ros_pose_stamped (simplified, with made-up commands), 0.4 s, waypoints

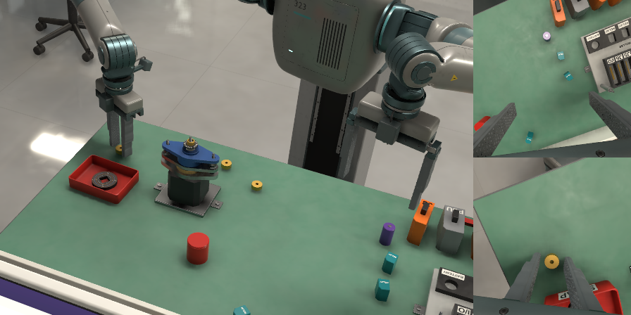R 555 -274 23, 0 0 -100, 26 97 0, 42. L 582 371 265, 0 0 -100, 0 100 0, 128. Camera 1545 633 1051, -68 -40 -62, -56 83 8
right_pose: {position: {x: 0.5551, y: -0.2741, z: 0.0226}, orientation: {x: -0.129, y: -0.992, z: 0.000, w: 0.001}}
right_gripper: {position: 0.0418}
left_pose: {position: {x: 0.5824, y: 0.3706, z: 0.2651}, orientation: {x: 0.000, y: 1.000, z: -0.001, w: 0.002}}
left_gripper: {position: 0.1280}

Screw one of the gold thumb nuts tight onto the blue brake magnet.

right_pose: {position: {x: 0.5547, y: -0.2746, z: 0.0155}, orientation: {x: -0.130, y: -0.992, z: 0.000, w: 0.001}}
left_pose: {position: {x: 0.5822, y: 0.3706, z: 0.2653}, orientation: {x: 0.000, y: 1.000, z: -0.001, w: 0.002}}
